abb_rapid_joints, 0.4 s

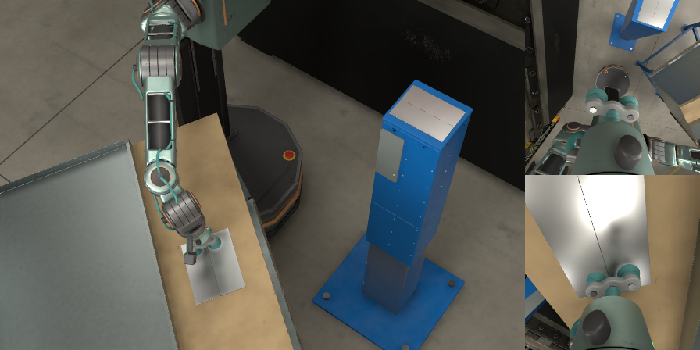R joints 133 37 -34 61 -31 -62 15, 530 -652 1080, 11 15 -98, -58 -80 -19, 0. L joints 165 3 15 73 -64 -97 77, 459 129 1422, 0 0 -100, 0 -100 0, 40. Torso joints 721. Camera 1238 -1261 2709, -37 43 -82, 79 61 -3
T_ROB_R: MoveAbsJ [133.4,37.3,-33.9,60.7,-30.7,-61.6,14.5], vmax, fine, tool0;
T_ROB_R: g_MoveTo 0.0;
T_ROB_L: MoveAbsJ [164.7,2.9,14.6,72.6,-63.9,-97.3,77.1], vmax, fine, tool0;
T_ROB_L: g_MoveTo 40.0;
Set_torso [721.3];

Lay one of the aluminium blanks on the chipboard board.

T_ROB_R: MoveAbsJ [133.4,37.2,-33.9,60.9,-30.5,-61.3,14.8], vmax, fine, tool0;
T_ROB_R: g_MoveTo 40.0;
T_ROB_L: MoveAbsJ [164.6,2.9,14.7,72.5,-63.8,-97.4,77.1], vmax, fine, tool0;
